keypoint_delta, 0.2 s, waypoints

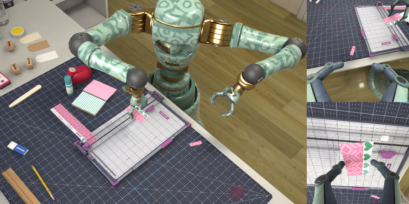R -5 1014 790, 1 100 -1, 62 0 79, 44, tips 0 -28 97, 0 27 97. L 261 949 759, -62 70 -34, -48 0 88, 42, tips 0 27 84, 0 -26 85. Camera 1838, 4 77 64, 100 -5 0

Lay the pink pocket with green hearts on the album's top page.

R414503538508501500494501499t500501500i500498500 L500500499499501506502500497t500499500i500501500
